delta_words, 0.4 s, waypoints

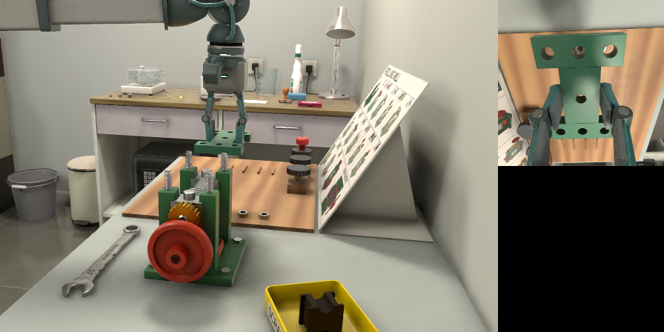R -38 185 819, 0 100 0, -99 0 15, 40. Base. Camera 336, 1 28 96, 100 -3 0

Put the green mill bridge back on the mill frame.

R left 18 up 54 near 121 tipaway 0 close 10
